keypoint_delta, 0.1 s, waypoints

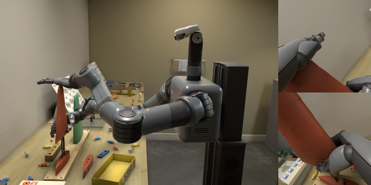R -335 428 1136, 9 38 -92, -99 -5 -12, 25, tips 20 28 125, 26 70 124, 6 69 123, -17 94 121. L -365 288 1180, -45 87 21, 77 50 -40, 28, tips 58 -103 74, 33 -143 97, 6 -153 101, -22 -144 97. Base. Camera 610, 0 21 98, 100 -2 0

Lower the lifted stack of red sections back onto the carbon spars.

R500529500486501498514502502t503522493i499489497m500491497r500500500 L500540498504502502497497504t500500500i500500500r500500500 B500500500
